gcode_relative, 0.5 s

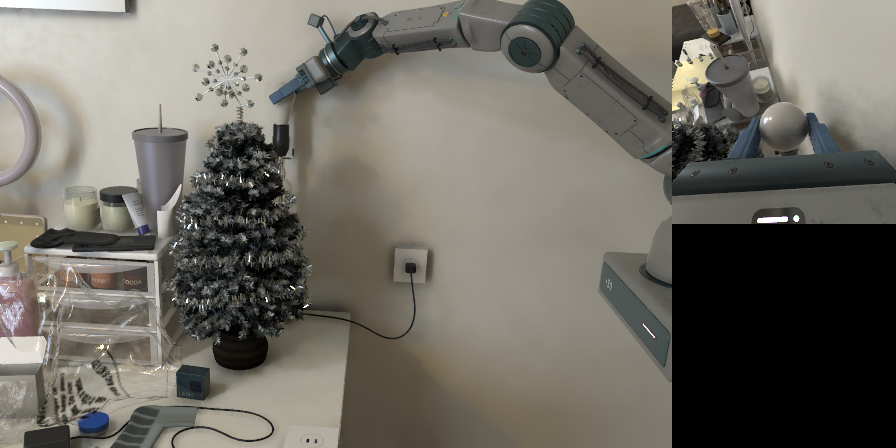R 814 -293 497, 80 -16 -58, -20 -98 -1, 55. Camera 622 1154 668, 5 -96 -29, -100 -6 4

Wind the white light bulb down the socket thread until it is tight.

G91 G1 X-0.5 Y-0.2 Z-1.2 A-0.3 B0.3 C-26.8 S50.7
